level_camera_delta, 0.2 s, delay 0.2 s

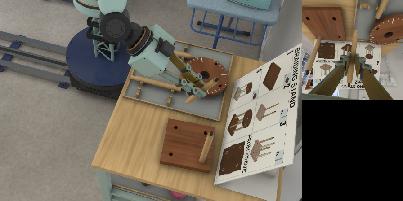R 179 926 666, 75 64 -17, 29 -8 95, 16. Camera 1092, 3 83 55, 100 -3 0

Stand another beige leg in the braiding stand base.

R509498438481503466484
